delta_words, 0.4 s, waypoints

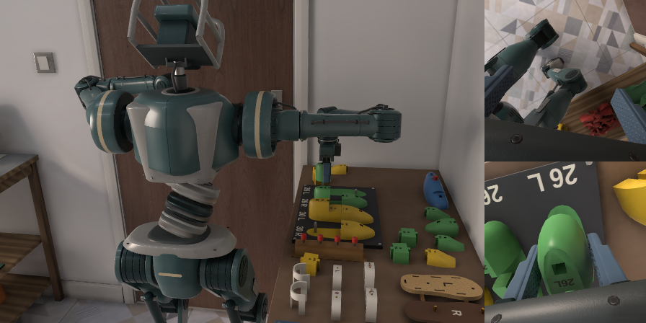R 261 644 1508, 0 100 0, 20 0 98, 49. L -249 514 1503, 1 100 0, 84 -1 55, 110. Base. Camera 716, -1 36 93, 100 4 0

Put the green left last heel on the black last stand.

R right 1 down 5 close 13 L right 0 B500500500
